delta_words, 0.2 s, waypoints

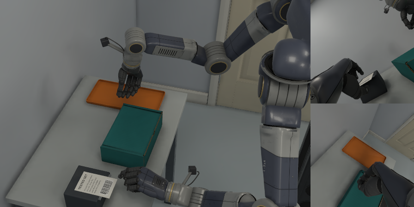R -112 955 1132, -30 85 -44, 15 49 86, 0, tips 14 39 124, 22 48 125, 4 49 125, -13 51 122, -28 53 109. L -75 1027 795, -80 55 26, 53 84 -13, 21, tips 15 -21 124, 15 -72 125, 6 -43 74, -10 -41 66, -22 -39 59. Base. Camera 1121, 1 66 75, 100 -1 0

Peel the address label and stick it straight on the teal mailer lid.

R right 0 tipaway 0 open 1t501505499i500501500m500499499r500501500l500501500 L left 11 down 11 near 20 ccw 2 tipleft 5t500500500i500500500m500500500r500500500l500500500 B500500500
